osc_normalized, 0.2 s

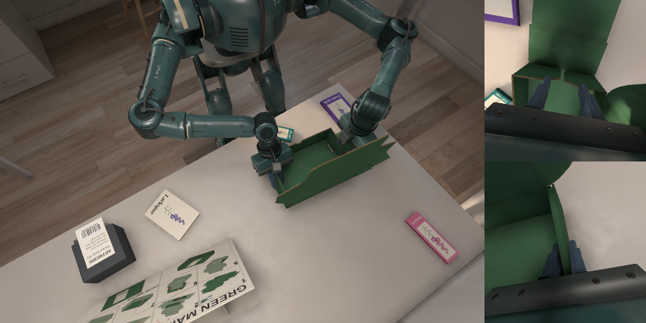R 535 -114 33, 48 3 -88, 4 -100 -2, 15. L 532 116 80, 1 0 -100, 100 2 1, 49. Base. Camera 774 -314 836, -39 15 -91, 39 92 -2

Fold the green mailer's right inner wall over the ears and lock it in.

[0.001, 0.001, -0.006, -0.003, 0.003, -0.005, 0.84, 0.000, 0.000, 0.000, 0.000, 0.000, 0.000, 0.10, 0.000, 0.000, 0.000]
